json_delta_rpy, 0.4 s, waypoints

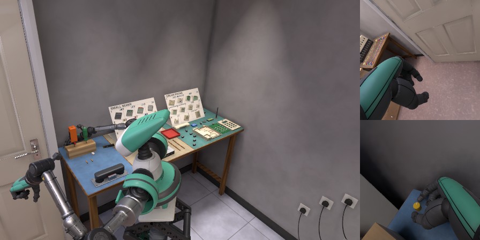R 721 -415 15, 39 66 -64, 83 -55 -6, 14, tips 15 27 124, 15 67 126, 7 44 74, -10 40 66, -21 39 59. L 471 330 292, 0 0 -100, -99 17 0, 15, tips 15 -26 124, 15 -68 125, 6 -44 74, -9 -40 66, -21 -39 60. Base. Camera -113 1024 1065, 2 -89 -45, -99 -6 8

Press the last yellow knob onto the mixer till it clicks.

{"right": {"position": {"x": 0.3, "y": 1.1, "z": -1.5}, "rotation": {"roll": 0.4, "pitch": 0.0, "yaw": 0.2}, "grip": 0.07, "thumb": {"thumb_x": 0.5, "thumb_y": 4.2, "thumb_z": 0.5}, "index": {"index_x": 1.0, "index_y": -7.0, "index_z": 0.0}, "middle": {"middle_x": -0.1, "middle_y": -0.6, "middle_z": 0.2}, "ring": {"ring_x": -0.1, "ring_y": 0.0, "ring_z": 0.0}, "little": {"little_x": 0.0, "little_y": 0.3, "little_z": -0.2}}, "left": {"position": {"x": 0.6, "y": -0.1, "z": -0.1}, "rotation": {"roll": 0.0, "pitch": 0.1, "yaw": -0.1}, "thumb": {"thumb_x": 0.1, "thumb_y": 0.8, "thumb_z": 0.0}, "index": {"index_x": -0.2, "index_y": 0.3, "index_z": -0.1}, "middle": {"middle_x": -0.1, "middle_y": -0.2, "middle_z": 0.2}, "ring": {"ring_x": 0.0, "ring_y": -0.1, "ring_z": 0.0}, "little": {"little_x": 0.2, "little_y": 0.1, "little_z": 0.0}}}
